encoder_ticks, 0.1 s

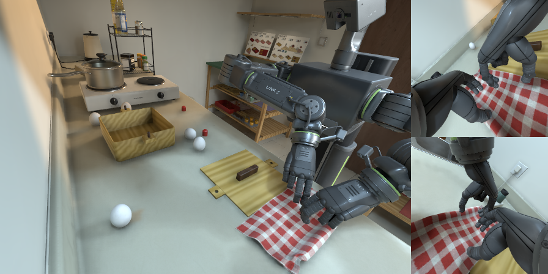R joints 100 1 -97 99 61 -64 79, 441 189 53, -2 12 -99, 85 52 5, 42, tips 13 12 104, 20 66 105, 5 66 105, -8 34 55, -18 33 50. L joints 107 79 -105 124 82 -50 28, 468 251 52, 0 -13 -99, -92 40 -5, 42, tips 12 -12 105, 20 -67 105, 5 -67 105, -8 -34 56, -18 -33 50. Torso joints 659. Base. Camera 845 335 403, -50 -70 -52, -84 55 7
3184,2055,950,3175,2742,1320,2952,42,13,12,104,20,66,105,5,66,105,-8,34,55,-18,33,50,3262,2946,848,3461,2982,1480,2362,42,12,-12,105,20,-67,105,5,-67,105,-8,-34,56,-18,-33,50,659,0,0,2048

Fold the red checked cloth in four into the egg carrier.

3204,2049,932,3182,2730,1261,3088,42,13,12,104,21,67,105,5,66,105,-8,34,55,-18,33,50,3268,2958,848,3510,2901,1441,2520,42,13,-12,105,20,-67,105,5,-68,104,-8,-34,56,-17,-33,50,659,0,0,2048
